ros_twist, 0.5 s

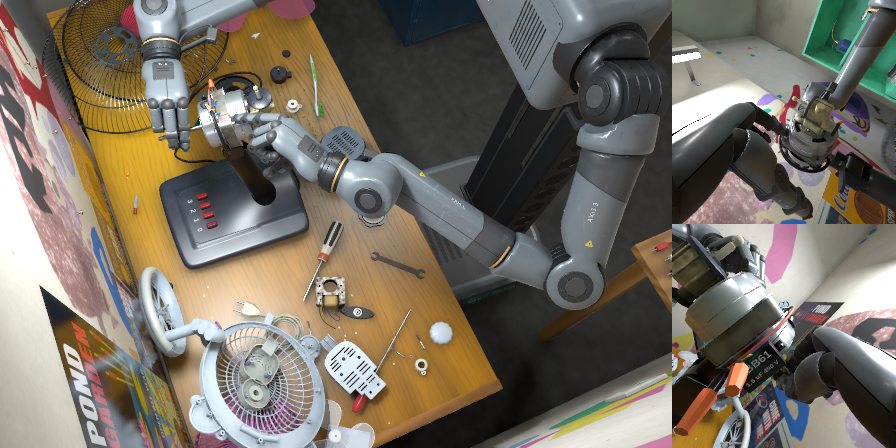R 709 -15 380, 18 61 -77, 8 77 63, 0, tips 16 46 121, 24 53 126, 6 48 122, -14 43 56. L 597 50 419, 71 -42 -57, -25 60 -76, 63, tips 17 13 122, 28 -92 127, 6 -41 65, -13 -37 59. Base. Camera 675 587 1384, -16 -35 -93, -94 33 4

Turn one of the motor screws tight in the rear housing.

right_twist: {linear: {x: 0.000, y: 0.000, z: 0.000}, angular: {x: 0.00, y: 0.00, z: 0.00}}
right_gripper: {position: 0.000}
right_thumb: {thumb_x: 0.000, thumb_y: 0.000, thumb_z: 0.000}
right_index: {index_x: 0.000, index_y: 0.000, index_z: 0.000}
right_middle: {middle_x: 0.000, middle_y: 0.000, middle_z: 0.000}
right_ring: {ring_x: 0.000, ring_y: 0.000, ring_z: 0.000}
left_twist: {linear: {x: -0.017, y: -0.009, z: 0.004}, angular: {x: -0.37, y: 0.01, z: 0.06}}
left_gripper: {position: 0.063}
left_thumb: {thumb_x: 0.000, thumb_y: 0.000, thumb_z: 0.000}
left_index: {index_x: 0.000, index_y: 0.000, index_z: 0.000}
left_middle: {middle_x: 0.000, middle_y: 0.000, middle_z: 0.000}
left_ring: {ring_x: 0.000, ring_y: 0.000, ring_z: 0.000}
cmd_vel: {linear: {x: 0.000, y: 0.000}, angular: {z: 0.000}}
